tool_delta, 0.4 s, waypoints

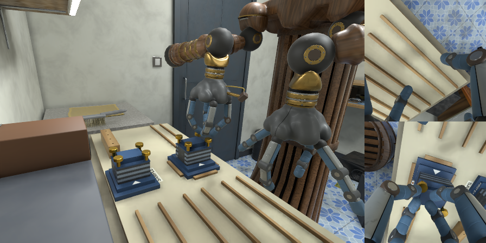R 85 243 655, -9 100 2, -100 -9 -2, 22, tips 0 -24 178, 17 9 174, -6 18 175, -20 -6 176. L 256 276 435, 0 100 0, 87 0 49, 88, tips 0 54 179, 146 0 158, 0 -54 179, -146 0 157. Camera 391, 1 31 95, 100 -2 0

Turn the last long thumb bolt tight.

R494531497503502420509t500499500i507492504m506507503r494505503 L500500500500500500499t500501500i501500500m500500500r500500501
